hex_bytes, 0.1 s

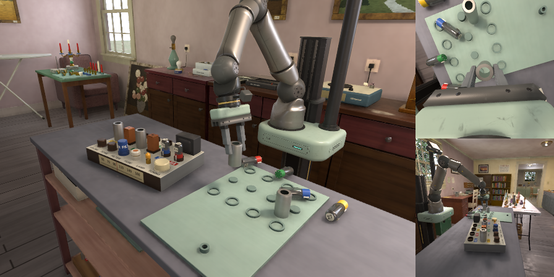R 87 319 716, 17 95 -26, -84 0 -54, 38. Base. Camera 460, 1 37 93, 100 -2 0

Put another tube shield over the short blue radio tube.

70989F7537E6808848FFF800800800
